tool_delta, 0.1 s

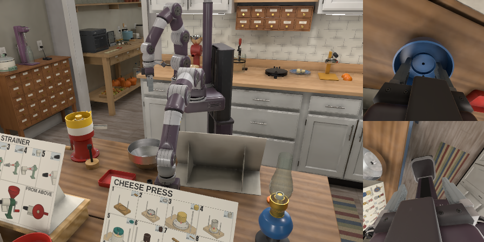R -193 485 1609, 0 100 0, -18 0 98, 94. L -65 776 914, 0 100 1, -98 0 19, 62. Base. Camera 1588, -1 40 91, 100 1 0

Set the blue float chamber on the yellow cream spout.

R500500500500500500500 L500500495500500500490 B500500500
